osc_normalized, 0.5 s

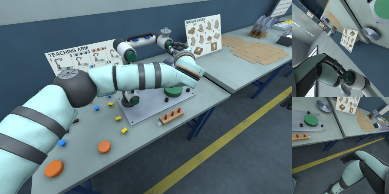R 335 -350 327, -28 19 -94, 78 -53 -34, 81, tips 13 -10 103, 18 89 104, 3 90 105. L 648 -113 345, 86 50 1, -50 86 1, 8, tips 13 -29 105, 18 -50 105, 4 -50 106. Base. Head 0 36. Camera 169 -5 552, 69 0 -72, 0 -100 0

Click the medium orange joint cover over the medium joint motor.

[0.001, 0.000, 0.001, 0.000, 0.000, 0.000, -1.00, 0.000, 0.000, 0.000, 0.000, 0.000, 0.000, 0.000, 0.000, 0.000, -0.342, 0.135, -0.202, -0.066, 0.233, -0.055, 0.23, 0.000, 0.081, -0.001, 0.000, -0.083, 0.000, 0.000, -0.082, 0.000, 0.002, 0.001, 0.000, 0.000, 0.000]
